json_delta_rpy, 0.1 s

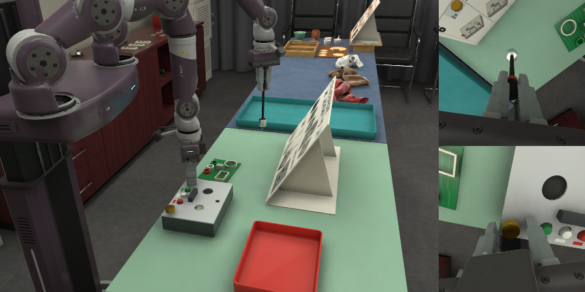R 309 35 865, -1 0 -100, 27 -96 0, 40. L 496 358 1038, 0 0 -100, -89 -45 0, 13. Base. Camera 558 -917 1451, -15 88 -45, 99 15 -3

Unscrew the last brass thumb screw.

{"right": {"position": {"x": 0.5, "y": 0.4, "z": 0.2}, "rotation": {"roll": -0.2, "pitch": 0.0, "yaw": -12.8}}, "left": {"grip": 0.00}}
